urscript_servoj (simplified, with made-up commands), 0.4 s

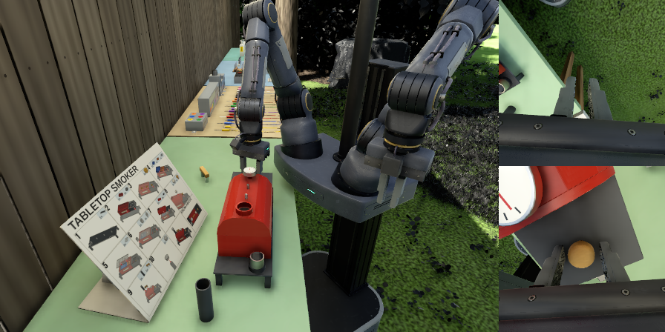R joints -31 30 -2 123 -26 40 -162, 335 -65 149, 0 0 -100, 54 -84 0, 43. L joints 17 -12 -7 114 -21 71 2, 272 388 298, 0 0 -100, -34 94 0, 16. Torso joints 575. Base. Camera 791 708 675, -44 -76 -48, -86 51 -1
right: servoj([-0.5354, 0.5223, -0.0387, 2.1411, -0.4522, 0.7018, -2.8339])
right: rq_move(154)
left: servoj([0.3018, -0.2161, -0.1175, 1.9920, -0.3661, 1.2373, 0.0282])
left: rq_move(219)
set_torso([0.575])
set_base([0.000, 0.000, 0.0000])

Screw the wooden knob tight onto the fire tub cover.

right: servoj([-0.5378, 0.5216, -0.0416, 2.1406, -0.4491, 0.7028, -2.8228])
right: rq_move(194)
set_base([0.000, 0.000, 0.0003])
